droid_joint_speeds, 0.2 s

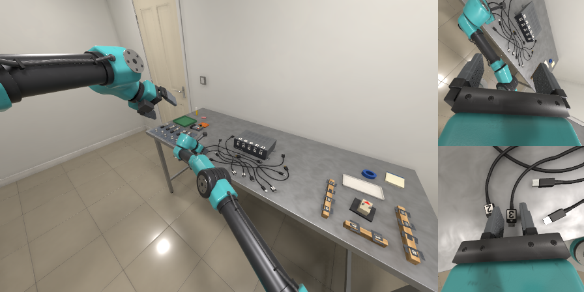R joints -23 85 32 -66 74 -80, 890 -13 34, 40 -58 -71, -82 -57 -1, 32. L joints -24 11 89 0 43 -161, 610 131 447, 54 -50 -67, -14 -84 52, 94. Camera 58 -11 639, 82 -10 -57, -13 -99 0

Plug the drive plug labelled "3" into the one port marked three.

[0.04, 0.10, -0.14, 0.00, -0.02, -0.05, 0.66, 0.00, 0.00, 0.00, 0.00, 0.00, 0.00, 0.00]
